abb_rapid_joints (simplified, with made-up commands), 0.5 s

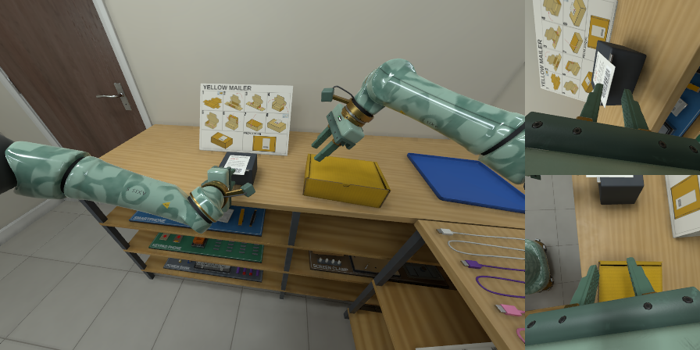R joints 108 37 -78 76 129 -92 -25, 653 -160 166, 23 45 -86, 97 -3 24, 44. L joints 117 28 -125 115 33 -81 50, 639 99 78, 93 -12 -34, -33 4 -94, 30. Torso joints 218. Base. Head 0 37. Camera 207 0 415, 80 0 -60, 0 -100 0
T_ROB_R: MoveAbsJ [108.2,36.9,-78.4,75.6,129.4,-91.9,-24.8], v10, fine, tool0;
T_ROB_R: g_MoveTo 43.8;
T_ROB_L: MoveAbsJ [117.1,27.9,-125.0,114.9,33.2,-81.2,49.6], v10, fine, tool0;
T_ROB_L: g_MoveTo 30.2;
Set_torso [218.5];
Set_base [0.0,0.0,0.0];
Set_head [0.1,37.2];

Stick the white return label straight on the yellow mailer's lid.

T_ROB_L: MoveAbsJ [116.8,26.6,-124.6,109.9,32.4,-76.5,47.2], v50, fine, tool0;
Set_base [0.1,-0.2,0.0];
